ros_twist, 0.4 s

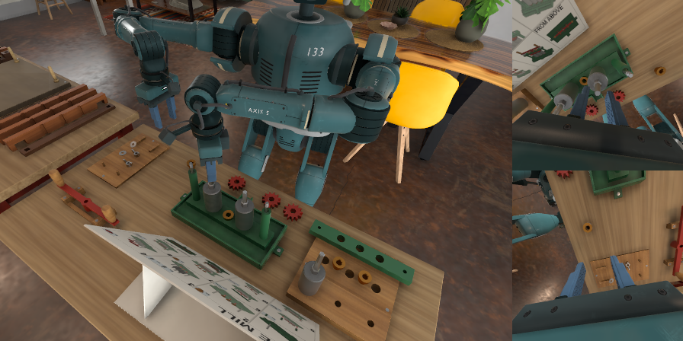R 318 -298 988, 0 1 -100, 99 -16 0, 46. L 444 -80 983, 1 0 -100, -81 -58 -1, 30. Base. Camera 846 181 1475, -66 -24 -72, -38 92 5

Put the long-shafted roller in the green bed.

right_twist: {linear: {x: 0.000, y: 0.000, z: 0.000}, angular: {x: 0.00, y: 0.00, z: 0.00}}
right_gripper: {position: 0.046}
left_twist: {linear: {x: 0.024, y: 0.071, z: 0.048}, angular: {x: 0.00, y: 0.00, z: -0.10}}
left_gripper: {position: 0.030}
cmd_vel: {linear: {x: 0.000, y: 0.000}, angular: {z: 0.000}}
